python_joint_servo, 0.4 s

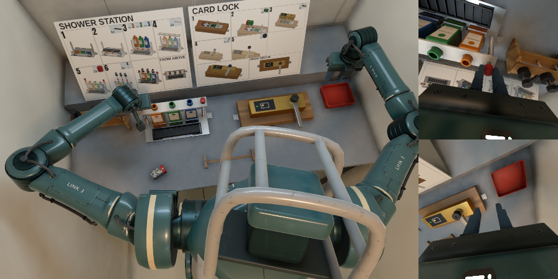R joints 84 44 -83 61 -95 90 17, 581 -357 190, 1 0 -100, 0 -100 0, 34. L joints 105 69 -120 111 -108 60 -124, 479 351 159, 35 4 -94, -15 99 -1, 19. Torso joints 443. Base. Camera 8 100 1089, 35 0 -94, 0 -100 0
right.servo_j([1.470, 0.760, -1.449, 1.071, -1.662, 1.577, 0.303])
right.gripper.move(0.034)
left.servo_j([1.835, 1.209, -2.100, 1.932, -1.883, 1.044, -2.165])
left.gripper.move(0.019)
torso.move(0.443)
base.move(0.000, 0.000, 0.000)

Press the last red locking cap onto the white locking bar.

left.servo_j([1.816, 1.204, -2.105, 1.925, -1.897, 1.026, -2.158])
left.gripper.move(0.009)
